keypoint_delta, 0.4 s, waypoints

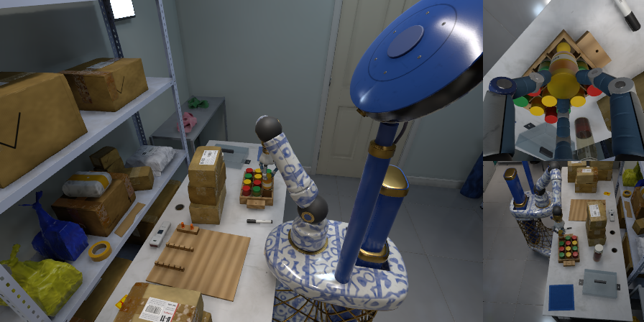R 111 851 1124, 0 100 0, -99 0 -14, 37, tips 0 -26 146, 23 13 146, -23 13 146. Base. Camera 1041, -2 56 83, 100 3 0

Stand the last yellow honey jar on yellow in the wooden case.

R500542497485500501514500506t500513495i482490492m518489491 B500500500
